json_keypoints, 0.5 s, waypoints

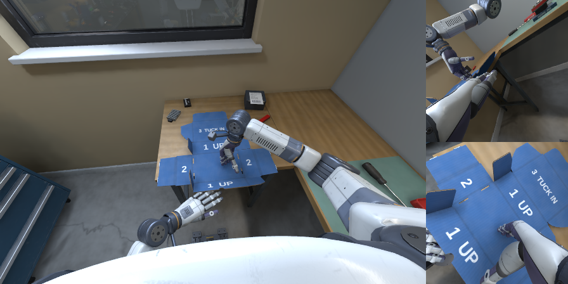R 434 -118 914, -63 -12 -77, 71 31 -63, 96, tips 15 -12 123, 21 106 124, 4 106 125, -12 107 121, -28 104 102. L 279 15 828, 17 -29 -94, -47 81 -34, 30, tips 56 -104 74, 27 -144 96, 5 -154 102, -18 -145 97, -40 -121 87. Base. Head -7 52. Camera 120 -8 1502, 61 -7 -79, -12 -99 0
{"right": {"points": [510.3, -104.1, 1006.1, 393.3, -136.5, 951.1, 475.4, -100.3, 877.5], "thumb": [15.1, -12.2, 123.0], "index": [21.1, 106.1, 124.1], "middle": [4.0, 106.1, 125.3], "ring": [-12.3, 107.4, 121.5], "little": [-28.1, 104.4, 102.2]}, "left": {"points": [258.2, 49.9, 941.0, 266.8, 34.9, 819.6, 290.3, -5.9, 836.6], "thumb": [55.6, -103.8, 74.3], "index": [27.1, -144.2, 96.4], "middle": [4.9, -153.6, 101.8], "ring": [-17.7, -144.9, 97.4], "little": [-39.9, -121.3, 86.8]}, "base": [0.0, 0.0, 0.000], "head": [-0.117, 0.909]}

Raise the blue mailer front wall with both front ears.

{"right": {"points": [506.9, -107.1, 991.1, 388.9, -138.8, 937.9, 469.6, -101.7, 863.3], "thumb": [14.9, -12.0, 123.1], "index": [21.2, 106.8, 123.4], "middle": [4.5, 128.2, 120.0], "ring": [-14.3, 113.4, 119.5]}, "left": {"points": [290.3, 49.0, 974.8, 299.3, 33.9, 853.5, 322.6, -6.6, 870.5], "index": [27.1, -144.4, 96.7], "middle": [4.4, -153.3, 102.1], "ring": [-17.6, -144.5, 97.8], "little": [-40.5, -122.7, 85.1]}}
